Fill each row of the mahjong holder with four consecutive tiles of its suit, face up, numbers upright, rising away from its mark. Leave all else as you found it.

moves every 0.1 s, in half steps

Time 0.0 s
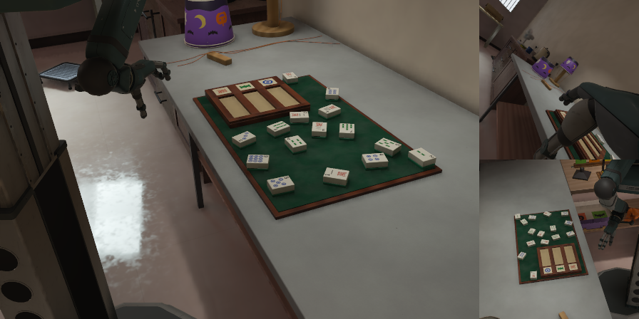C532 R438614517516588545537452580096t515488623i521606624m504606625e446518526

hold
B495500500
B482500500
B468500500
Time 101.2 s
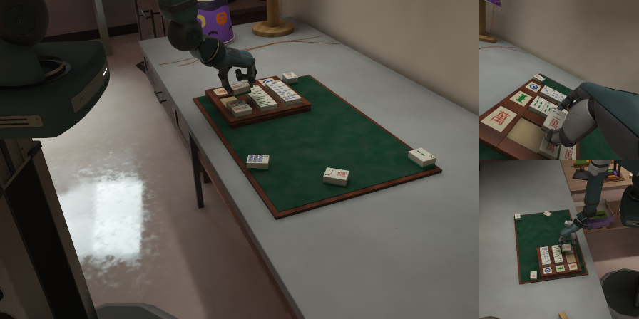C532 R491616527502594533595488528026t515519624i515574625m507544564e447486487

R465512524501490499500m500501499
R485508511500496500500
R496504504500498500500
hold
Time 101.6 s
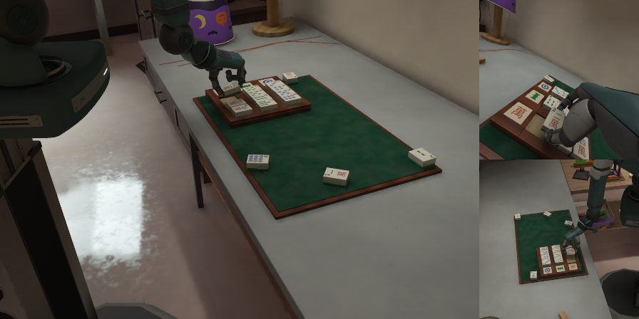C532 R485618531502594534593486534026t515519624i515574625m507545563e446487490

R499500501
hold
hold
R501512499
R501524499501502499500
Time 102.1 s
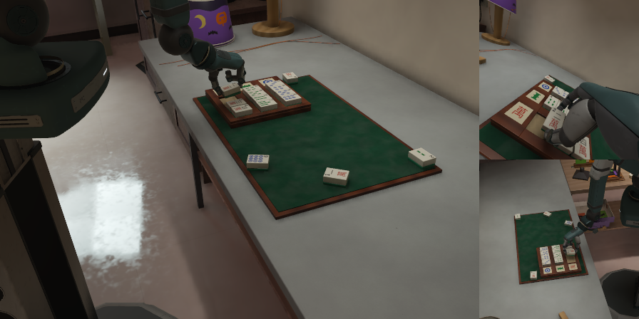C532 R485619531502594534593486534026t515519624i515574625m507545563e447488491

R501528499
R499524499
R497514497500500500500
R497506497499500501500
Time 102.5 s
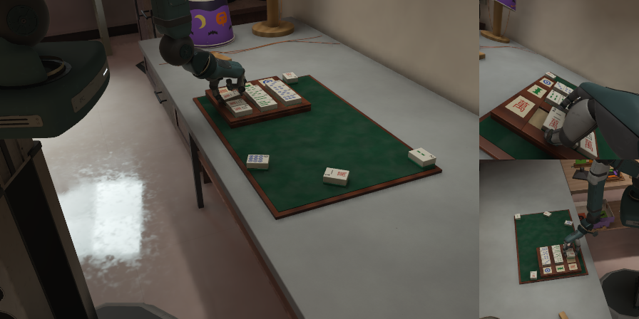C532 R484624531502594534593486534026t515519624i515574625m507545563e450492493

R503504500490500512500
R508506500481500523500
R510506496485500516500
R506504492493500507500
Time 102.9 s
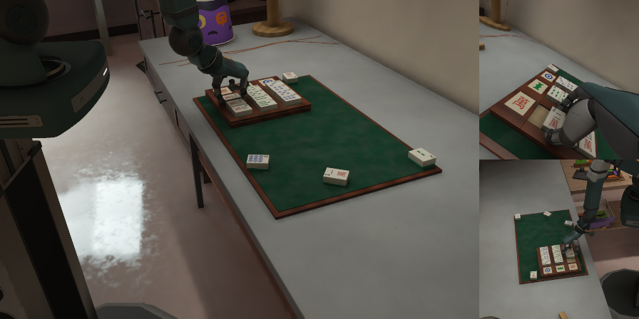C532 R485625531492596526594499534026t515519624i515574625m507545563e449490492

R505504493
hold
hold
hold
R500500497t500505499i501494499
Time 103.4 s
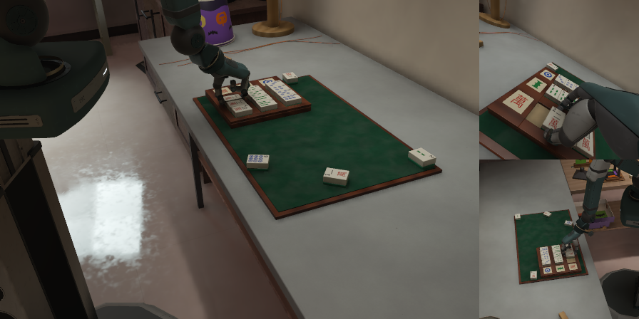C532 R486625530491597524594500534026t516519624i515574625m507545563e449490491

Rt500501500i500500501
Rt500498500i500502500
R500498500t500496500i500504500
R501486499t500495500i500506499m500499503
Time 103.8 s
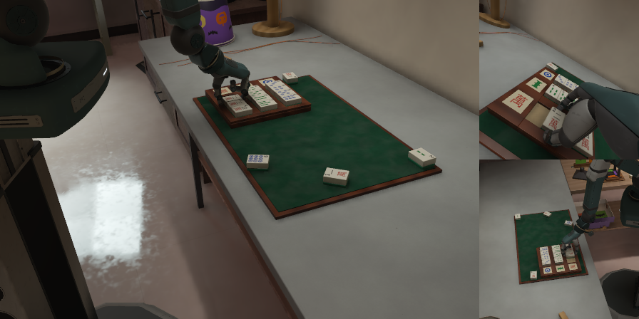C532 R486625530491597524594500534031t516516624i515577626m507545563e449490491

R504472496496498498500t500499500i500502500m500499505
R512460483486488497500t500498500i500503500m500499507
R521456467473478498500m500500506
R536468448456462500500m500500506
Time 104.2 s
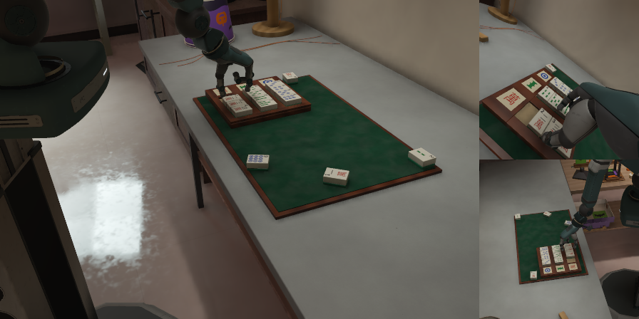C532 R488618526491599513591502542034t516513624i515580626m507544570e445483485

R549482427442446502500
R557494414440436506500
R559500410443430512500
R557502406448426518500
